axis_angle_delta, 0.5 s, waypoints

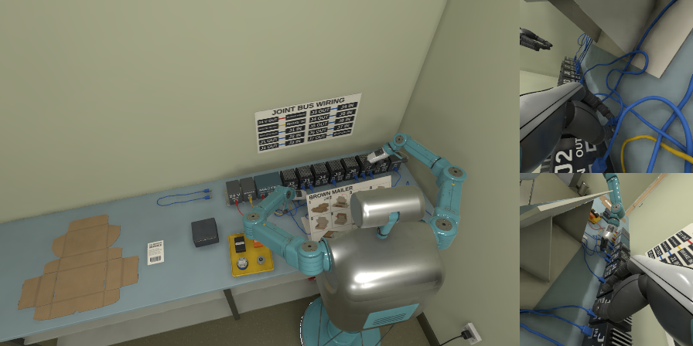R 557 -236 181, 3 3 -100, 11 99 4, 14, tips 15 26 124, 15 67 125, 6 43 75. L 558 141 26, 43 1 -90, -4 100 0, 2, tips 14 -34 124, 19 -59 126, 7 -44 65. Base. Camera -405 448 1492, 63 -7 -78, -18 -98 -5

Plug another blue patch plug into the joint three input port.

right position: 0.0 0.0 0.0; gripper: 1.3; thumb: 0.0 0.0 0.0; index: 0.0 0.0 0.0; middle: 0.0 0.0 0.0
left position: 1.2 -1.5 3.3; rotation: -0.02 1.00 0.00 3.6; gripper: 0.0; thumb: 0.3 -1.8 -0.6; index: 0.0 2.0 -0.8; middle: 0.0 -0.1 -0.2
base: 0.0 0.0 0.0
